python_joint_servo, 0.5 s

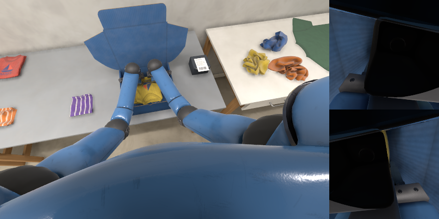R joints -18 27 70 -6 -75 -72, 656 -55 842, 38 2 -93, 93 -1 38, 35. L joints -18 27 70 -6 -75 -72, 656 52 843, 38 -1 -93, -93 1 -38, 39. Torso joints 692. Base. Camera 88 -12 1594, 39 -8 -92, -20 -98 0
right.servo_j([-0.308, 0.468, 1.220, -0.100, -1.315, -1.249])
right.gripper.move(0.035)
left.servo_j([-0.315, 0.470, 1.218, -0.107, -1.316, -1.259])
left.gripper.move(0.039)
torso.move(0.692)
base.move(0.000, 0.000, 0.000)

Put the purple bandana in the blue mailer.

right.servo_j([-0.305, 0.469, 1.234, -0.098, -1.330, -1.253])
left.servo_j([-0.315, 0.477, 1.224, -0.106, -1.329, -1.261])
left.gripper.move(0.040)
